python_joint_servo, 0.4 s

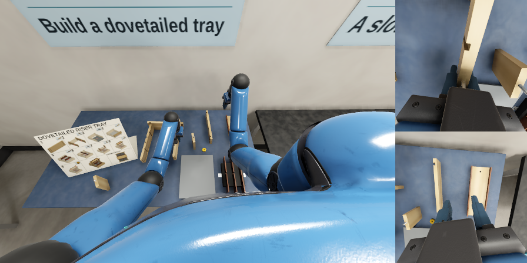R joints 18 26 106 0 -114 -15, 574 -372 268, 29 -8 -95, -6 -100 7, 42. L joints -28 27 73 0 -100 7, 539 -24 95, 0 0 -100, -34 -94 0, 19. Torso joints 763. Base. Camera 97 -22 855, 51 -17 -84, -31 -95 0
right.servo_j([0.310, 0.448, 1.855, 0.007, -1.998, -0.259])
right.gripper.move(0.042)
left.servo_j([-0.482, 0.473, 1.267, -0.001, -1.739, 0.130])
left.gripper.move(0.019)
torso.move(0.763)
base.move(0.000, 0.000, 0.000)

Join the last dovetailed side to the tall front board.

left.servo_j([-0.482, 0.473, 1.216, -0.001, -1.687, 0.138])
left.gripper.move(0.000)
